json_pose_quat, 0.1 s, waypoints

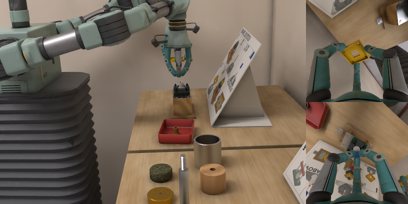R 579 -11 149, -1 0 -100, -6 100 0, 9, tips 0 -12 146, 11 6 146, -11 6 146. L 564 197 160, 0 0 -100, 6 -100 0, 57, tips 0 29 146, 34 -20 147, -34 -21 147. Base. Camera 639 -1348 471, -11 95 -30, 99 10 -5
{"right": {"position": [0.579, -0.011, 0.149], "rotation": [0.004, 0.032, -0.999, 0.001], "gripper": 0.009, "thumb": [0.000, -0.012, 0.146], "index": [0.011, 0.006, 0.146], "middle": [-0.011, 0.006, 0.146]}, "left": {"position": [0.564, 0.197, 0.160], "rotation": [0.001, 0.999, 0.032, 0.001], "gripper": 0.057, "thumb": [0.000, 0.029, 0.146], "index": [0.034, -0.020, 0.147], "middle": [-0.034, -0.021, 0.147]}, "base": [0.000, 0.000, 0.000]}

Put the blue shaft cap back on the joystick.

{"right": {"position": [0.585, -0.007, 0.142], "rotation": [-0.001, 0.028, -1.000, 0.000], "gripper": 0.000, "thumb": [0.000, 0.004, 0.138], "index": [-0.009, -0.005, 0.133], "middle": [0.009, -0.005, 0.133]}, "left": {"position": [0.564, 0.196, 0.161], "rotation": [-0.001, 0.999, 0.032, 0.001], "gripper": 0.042, "thumb": [0.000, 0.024, 0.145], "index": [0.018, -0.015, 0.143], "middle": [-0.019, -0.016, 0.143]}, "base": [0.001, 0.000, -0.001]}
